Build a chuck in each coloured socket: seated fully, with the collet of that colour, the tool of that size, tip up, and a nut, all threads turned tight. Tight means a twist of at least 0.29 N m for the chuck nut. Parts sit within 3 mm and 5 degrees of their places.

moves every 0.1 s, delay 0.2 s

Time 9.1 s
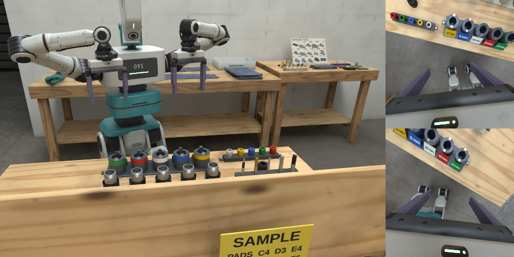C522 R413591535500600500414500448128e340536522 L495584554500600500414500448128e532530618

hold
B504500501
B515500502
B529500504
B542500505
B552500507
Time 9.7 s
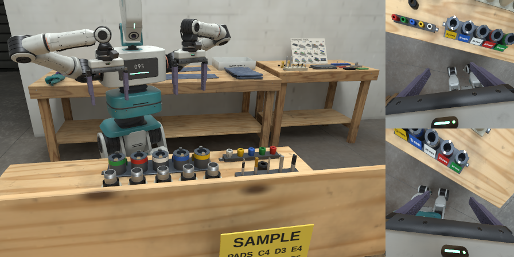C522 R416591530500600500415500448128e343536516 L499584549500600499415500448128e535530613

B557501508
B559501508
B557500507
B551500507
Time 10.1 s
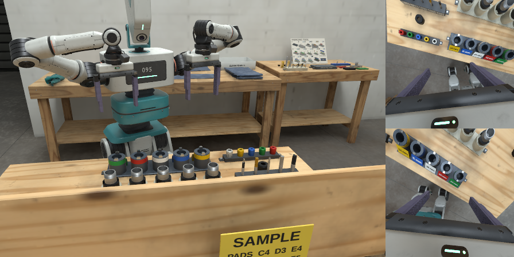C522 R432591509500600500416500446128e359536494 L514584530500600500416500446128e549530595

B541500506
B529500504
B515500502
B504500497
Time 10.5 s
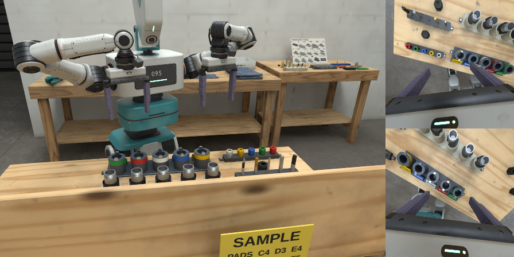C522 R444591493500600501417500444128e371536476 L526585515500600500417500444128e559530581

B500500485
B500500470
B502500455
R499500499 L499500498 B504500444
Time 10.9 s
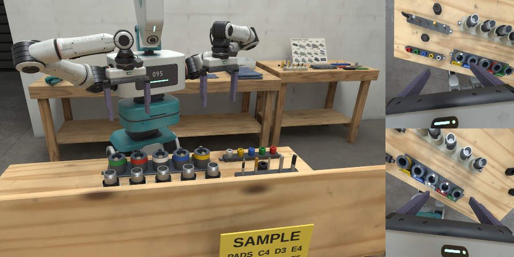C522 R440591492500600500415500448128e367536479 L523584511500600500414500448128e559530575

B505500436
R499500500 B505500432
B504500432
B504500436
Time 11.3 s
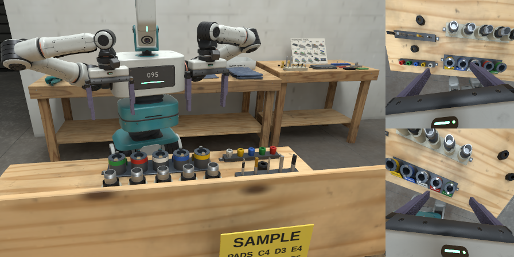C522 R423591492500600500406500465128e349536493 L508584495500600500406500465128e556530551

B503500444
B503500455
R501500500 B502500469
L501500501 B501500484
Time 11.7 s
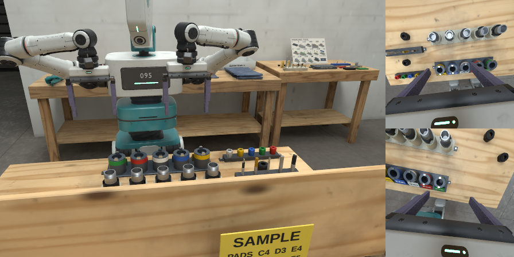C522 R408591496500600500402500482128e335536510 L492584483500600500402500482128e549530530

L502500501
R501500500
hold
hold
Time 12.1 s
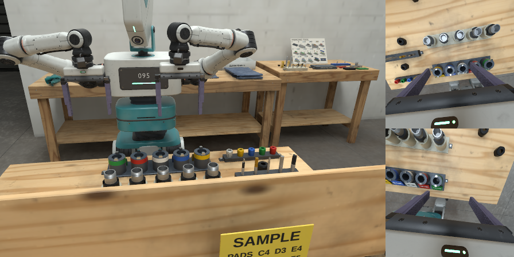C522 R406591496500600500401500485128e333536512 L489584482500600500401500485128e548530527

hold
hold
R505505490500504500500 L509510493500498500500
R511510479500509500500 L518520486500496500500
R517515470500513500500 L525528480500495500500
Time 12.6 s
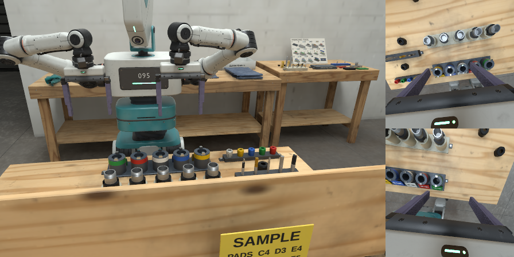C522 R406591496500600500401500485128e333536512 L489584482500600500401500485128e548530527

R520518465500516500460 L529533477500494500460
R520519463499517500460e524499482 L531535475500494500460
R521519462499517500460e525499483 L532535475500494500460
R521519462499517500500e526502482 L531534475499493500500
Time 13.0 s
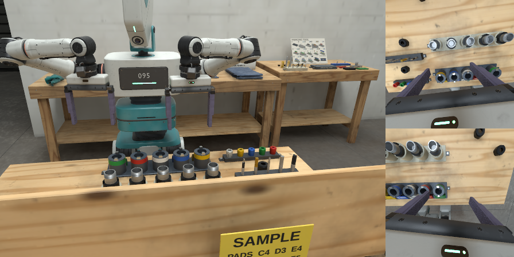C522 R414598482500600501400500507128e343536503 L501598473500600500403500477128e553539526

R521519461499516500460e527504482 L529533476499493500500
R521519461499516499467e528506483 L524527481500495499460
R521519461499517499500 L518520486500497499467
R520518463499517500500 L509510493499498500500
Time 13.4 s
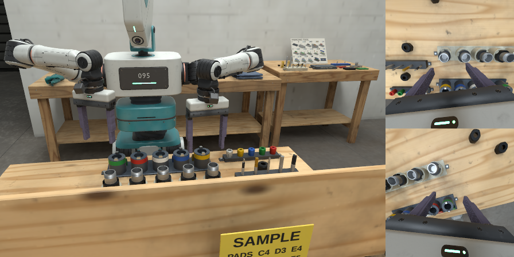C522 R423607465499600501405499532088e356538495 L514613462500600501406500467080e555546524

R520517465499516500500 L503503498
R516514471499513499500 L500500500
R511510479499509499500
R506505488499505500500
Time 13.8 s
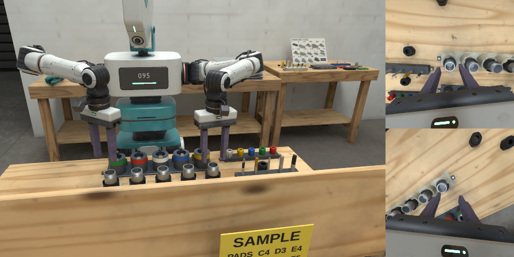C522 R431614451499600501415499552058e367542490 L518617459500600500406500465058e556548524

hold
hold
hold
R501510499 L500510500
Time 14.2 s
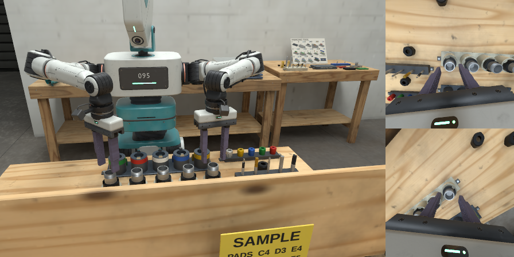C522 R434617445499600501420499560058e372544488 L518617459500600500406500465058e556548524

R501521499 L500521499
R501525500 L500525499
R500521500 L500521500e500505498
R500514501 L500514500
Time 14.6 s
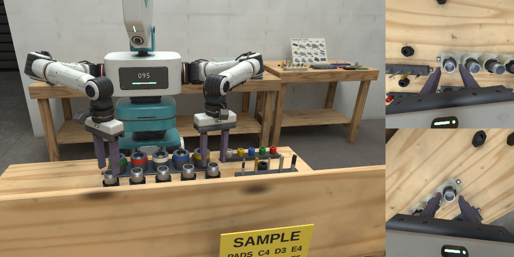C522 R434623445500600500420499559058e372547487 L518622459500600500406500465058e556551523

R500507500 L500507500
L500503500
R500501500
R500500500500500500460 L500500500500500500460
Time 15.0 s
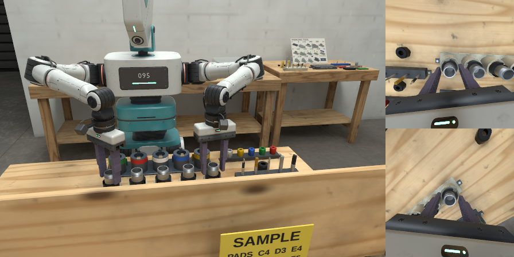C522 R434628445500600500420500559058e372549486 L518628459500600500406500465058e556552523

R500500500500500500460 L500500500500500500460
R500500500500500500460 L500500500500500500460
hold
R500500500500500500460 L500500500500500500461
R500500500500500500490
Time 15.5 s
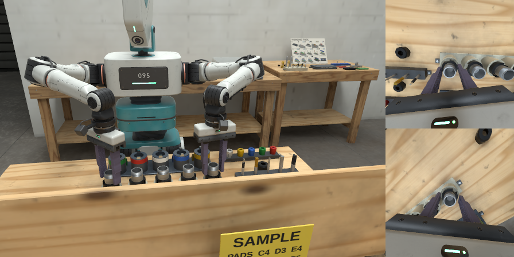C522 R434628445500600500420500559039e372549486 L518628459500600500406500465037e556552523

R500500500500500500490
R500500500500500500490
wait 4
R500490500 L500490500
R500479500e500487504 L500479500
R500465500 L499465500
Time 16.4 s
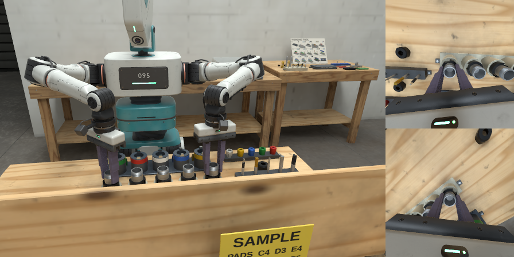C522 R434627445499600501420499559037e372549486 L518627459500600500406500465037e556552523

R500457501499498499500 L499456502499501500500
R500461502499491500500 L498456509499504500500
R499470504500485500500 L497462519500508500500
R499479509500482500500 L495476532500509500500
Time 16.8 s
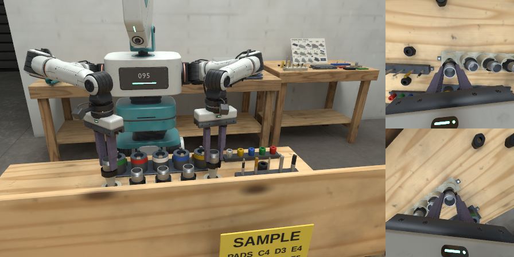C522 R434612445500600500416500554037e372542489 L517611460500600500405500467037e556545525

R498484514499481500500 L493489541500508500500e517494523
R497491521500481500500 L493496546500508500500e518496525
R496495525500481500500 L492497547501508500500e517499524
R495497527500481500500 L492497547501508500500e516501523
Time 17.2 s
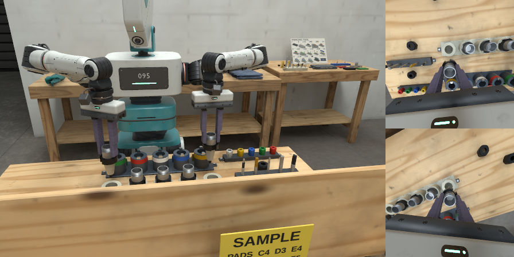C522 R433606451500600500404500528037e369540490 L515605477500600499402500480037e563543535

R495498527500482500500 L492498547501508500500e514501522
R495498528501482500500 L492499545500508500500e513502521
R496499528501481500500 L493500542501507500500e511503519
R496499528500481500500 L494501535501505500500e508502515
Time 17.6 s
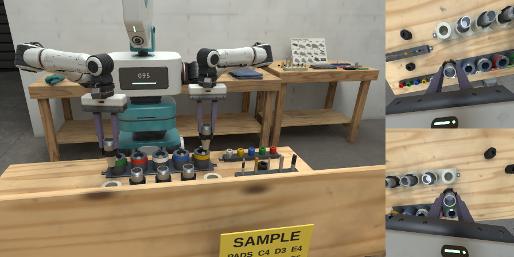C522 R431606463500600500400500500037e361539492 L512605497500600499400500493037e570543545

R495498528500481500500 L496502525501504500500e506503510
R495498528500481500500 L497500513e504502505
R495499527501482500500 L499499504e501499502
R496498527501482500500
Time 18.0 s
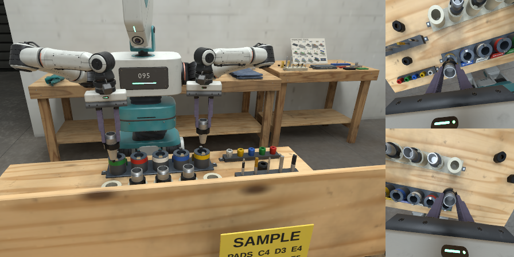C522 R429606475500600499404500470037e356539495 L510606508500600500400500499037e572545550

R495498528500481501500
R495498528500481501500e493498504
R496499526500482500500e494498504
R497499521501486500500e495499503
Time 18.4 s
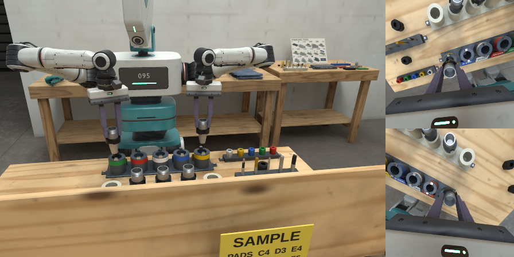C522 R427607487500600499417500444037e352539496 L510607508500600500400500499037e572544550

R497498516501490500500e497499502
R498497509500494500500e498500501
hold
hold
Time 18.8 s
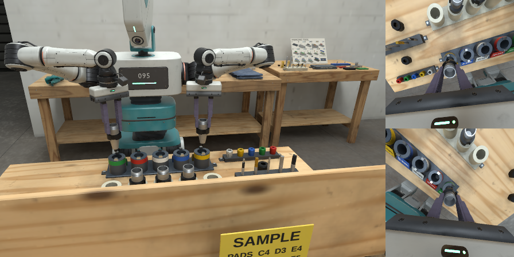C522 R426607494500600500427500431037e351539497 L510606508500600500400500499037e572544550

hold
R501506501 L499505501
R501515501 L498514501
R500522501e501508496 L499522501
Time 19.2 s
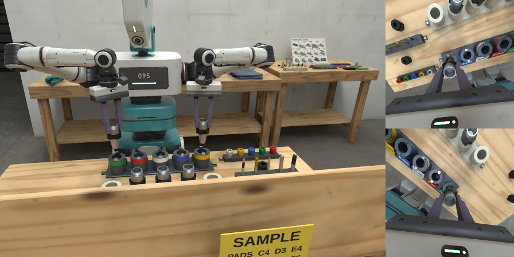C522 R426608494500600500427500431037e351540497 L510608508500600500400500499037e572545550

R500526500e501509496 L500527500
R500528501e502511495 L500528500
R500526501e502511495 L500526501
R500519500e502509496 L500519501
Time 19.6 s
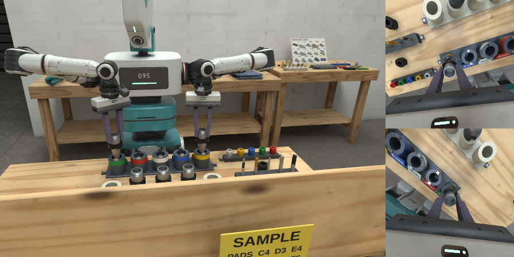C522 R426620495500600500427500431037e351545495 L510620508500600500400500499037e573549548

R499513501e502508497 L499513501
R499507501e501503499 L500508501
R499504501 L500504501
R500501500
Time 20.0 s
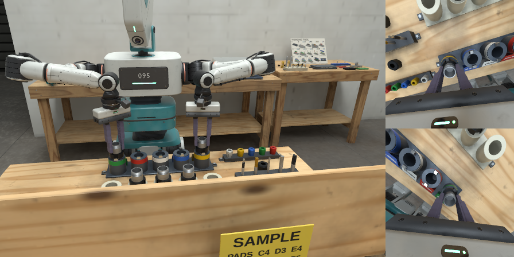C522 R426628495500600500427500431037e352548493 L510628508500600500400500499037e573552547

L500500500
hold
hold
R500502500500500500520 L500501500500500500521
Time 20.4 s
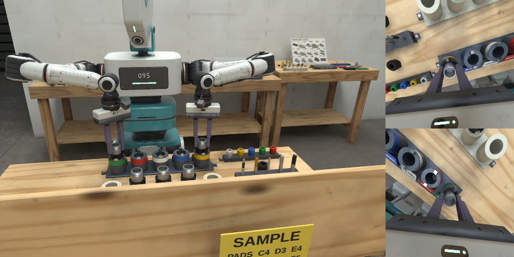C522 R426628495500600500427500431037e352548493 L510628508500600500400500499037e573552547

R500501500 L499500500
R500500500
R500500500 L500500500
hold
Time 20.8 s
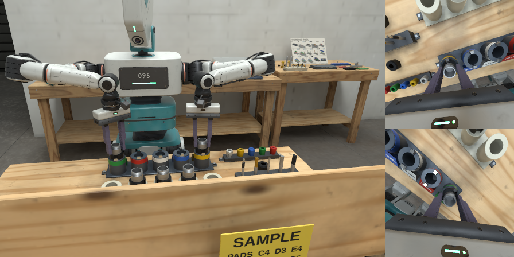C522 R426628495500600500427500431057e352548493 L509628508500600500400500499058e573552547

R500499500 L500498501
R500494500 L500493500
R500487500 L500487500
R500481500 L500481500
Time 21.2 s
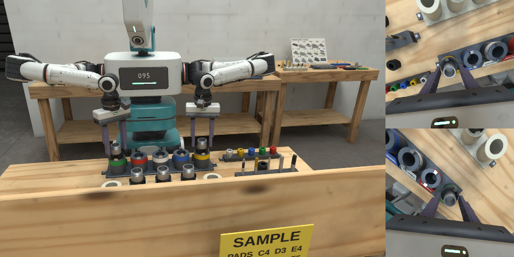C522 R426627495500600500427500431057e352548493 L510627508500600500400500499058e573552547

R501477499500502500500 L502477501500499500500
R505472492500507500500 L509474504500494500500
R511470482500513500500e511484501 L519475507500488500500
R518482471500514500500e520488496 L531490512500486500500
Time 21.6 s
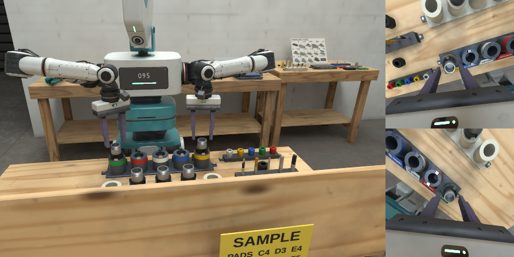C522 R427617493500600500424500435057e352544495 L511617509500600500400500495058e574549551

R524497462500514500500 L539507515500487500480
R527505458500513500500 L541518516501488500500
R527506458500513500500 L540523516501488500500
R526506458500513500500 L538525515500489499500
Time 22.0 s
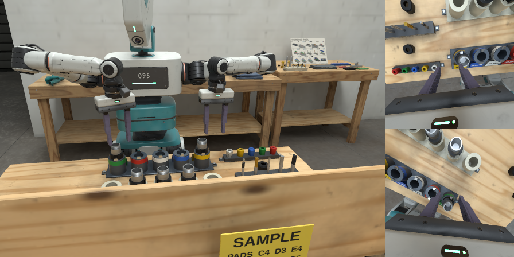C522 R437613478500600500412500452057e363542491 L527618515499600500403499475057e580558568

R526505458499513500500 L537526515500489499500
R525506458499513500500e535504494 L536526514500489499500
R524506460499512500500 L534525514500489499500
R520504468498510500500 L528520512500491499500
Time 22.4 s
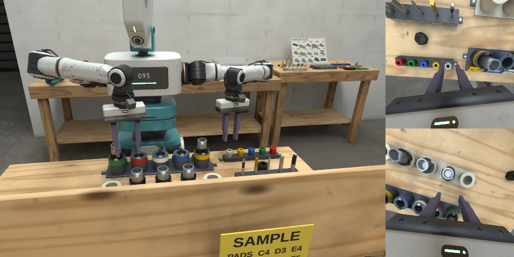C522 R448615459500600501404500471057e379545487 L543629522499600500409499458038e581569587

R515504477498507499500 L520514508500493499500e495512517
R508503487499504499500 L511507504
R502501495
hold
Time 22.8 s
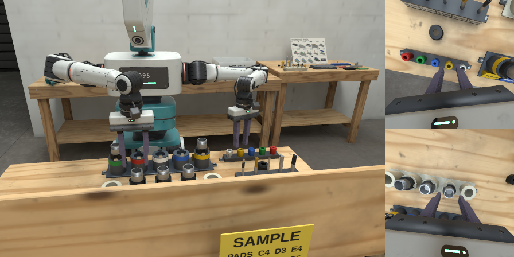C522 R455617449500600501402500482057e389547486 L553636526500600500414500449038e580574596

L499500500500500500500
R500502500 L499501500
R501510499 L499507499
R501520499 L499513499
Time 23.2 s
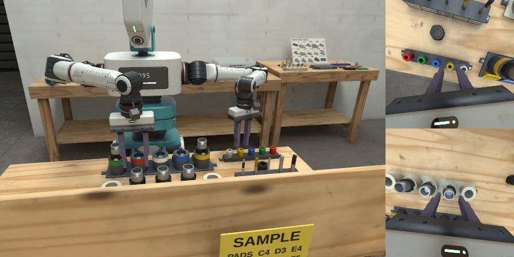C522 R455617449500600500402500482057e389547486 L553636526500600500414500449038e580574596

R501524500 L500514499
R500521500 L500511499
R500514500 L500508500
R500507500 L500504500
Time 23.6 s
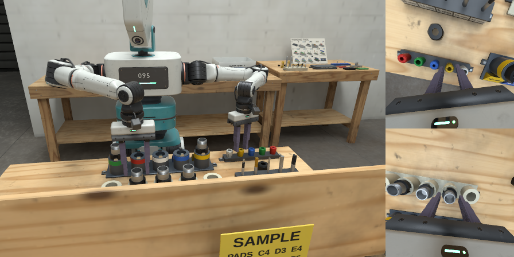C522 R455626449500600500402500482057e389552485 L552641525500600500414500449038e580574595

R500503500 L500502500
hold
hold
R500500500500500500460 L500500500500500500462
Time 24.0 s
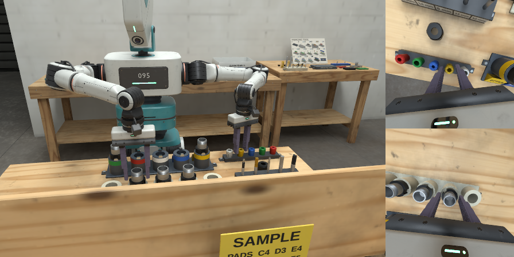C522 R455628449500600500402500482057e389553484 L552643525500600500414500449038e580574595

R500500500500500500460
R500500500500500500460
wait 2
R500500500500500500460
R500500500
hold
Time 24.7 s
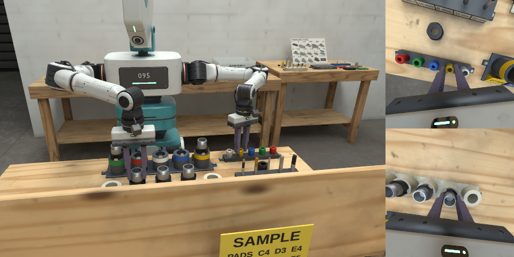C522 R455628449500600500402500482037e389553484 L552643525500600500414500449029e580574595

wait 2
R500489500 L499485500
R500477500 L497469499
R500464500 L488460496
R501456502499501500500 L476458491
R502457507500505500500 L466463486
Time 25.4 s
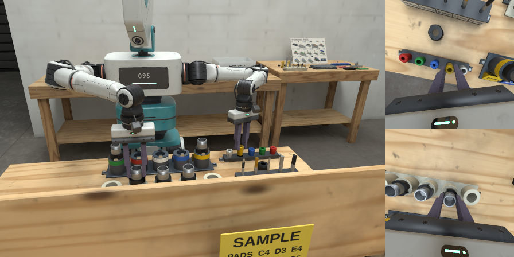C522 R455622449500600500402500482037e389549485 L551634525500600500414500449029e580572593

R503465513500509500500 L459469484
R504479518500508500500 L456472483
R504490518500506500500e496489504 L455473482e493466453
R502496512e497493503 L454476482e487464454
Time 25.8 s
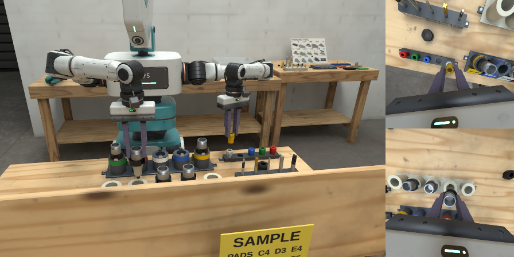C522 R456607452500600500400500491037e389542488 L535618518501600500414501449029e581561573

L455481482e483467455
L461489484e483476462
L470496488e487485473
L484500494e493494486
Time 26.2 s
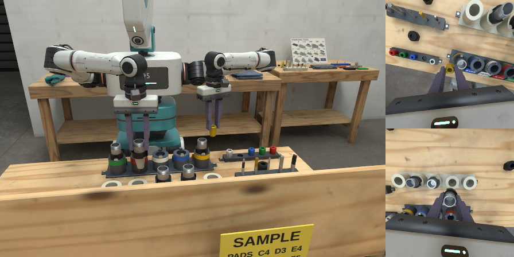C522 R457606457500600500400500495037e389540488 L516609511501600500414501449029e574546554

Le498498497
hold
hold
L500506500
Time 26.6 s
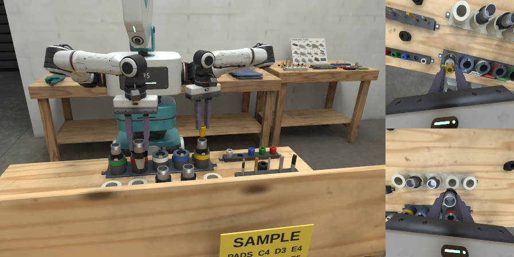C522 R457606457500600500400500495037e389540488 L510609508500600500414500449029e572544550

L500514499
L500521500
L500524501
L500520501
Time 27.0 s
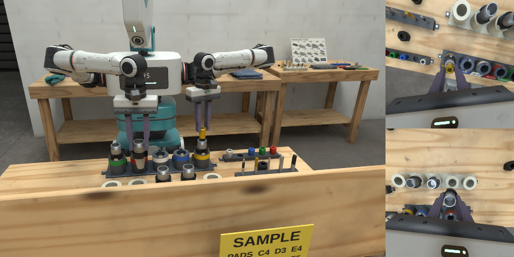C522 R457606457500600500400500495037e389540488 L510613508500600500414500449029e573547549

L500512500
L500505500
hold
hold
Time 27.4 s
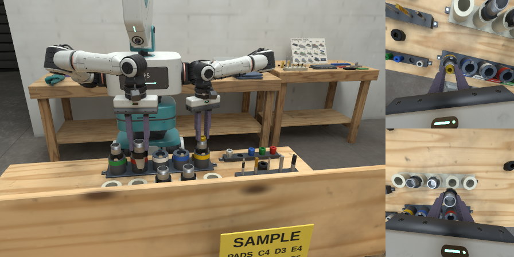C522 R457606457500600500400500495037e389540488 L510621508500600500414500449029e573549548

L500500500500500500510
L500499500
L500492500
L501484501
L509477504500497500500
L519476507500494500500
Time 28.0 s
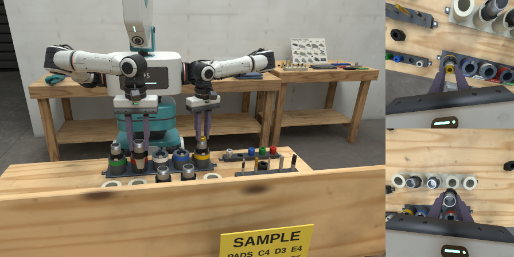C522 R457606456500600500400500495037e389540488 L510618508500600500414500449036e573548549

L531491510500493500500e513508532
L540508513500493500500
L543516515500494500500
L544518515500494499500
